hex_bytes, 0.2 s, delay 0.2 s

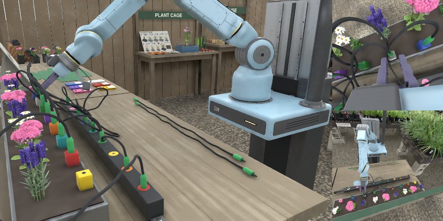R -376 201 890, -69 68 -27, -34 2 94, 23. Base. Camera 352, 0 30 95, 100 0 0

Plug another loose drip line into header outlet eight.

76984E5EA85772B5B0AC6800800800
